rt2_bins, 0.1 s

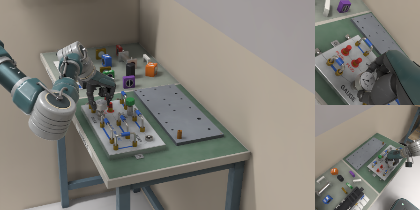R 440 -107 64, 0 0 -100, 95 30 0, 22, tips 15 22 124, 15 72 125, 7 45 63, -10 43 56, -22 42 51. Base. Camera 8 -1581 840, 35 82 -45, 92 -38 2

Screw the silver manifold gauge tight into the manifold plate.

0 128 128 127 127 128 89 237 128 128 128 128 128 128 128 128 128 128 128 128 128 128 128 128 128 128
